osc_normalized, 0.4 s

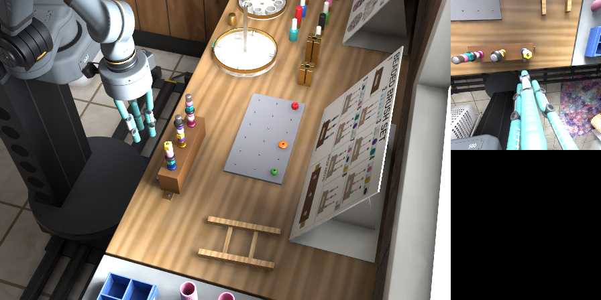R 405 -235 170, 8 -3 -100, 63 -77 8, 27. Base. Camera 838 -956 1122, -19 59 -78, 96 29 -2

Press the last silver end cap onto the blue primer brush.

[-0.010, -0.041, -0.197, -0.019, -0.009, 0.456, 0.58, 0.000, 0.000, 0.000]
